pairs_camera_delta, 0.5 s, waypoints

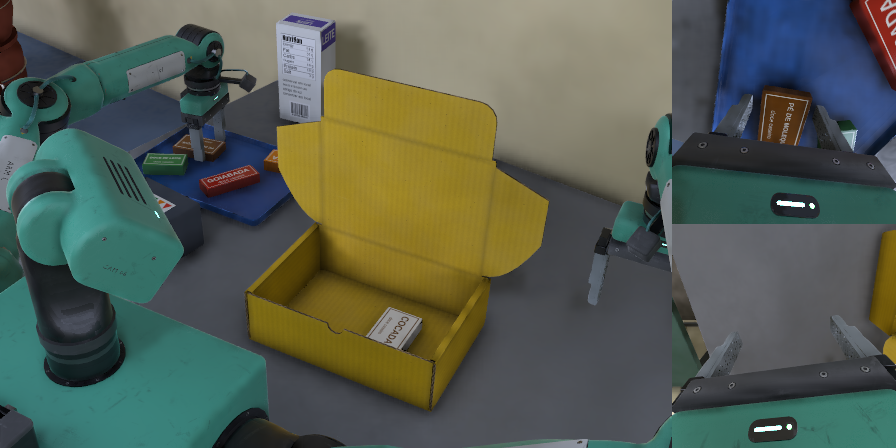R 359 97 949, 0 82 57, -87 -28 40, 110. L -252 -159 1648, 1 82 57, -36 54 -76, 75. Base. Camera 838, 0 -82 -57

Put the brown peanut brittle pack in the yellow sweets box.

R: position x=+0 y=+0 z=+0 | L: position x=+0 y=-10 z=-7 rotation rx=+0.4 ry=+1.2 rz=+0.9 grip=-23 | base forward=+0 left=+0 turn_left=+0.0
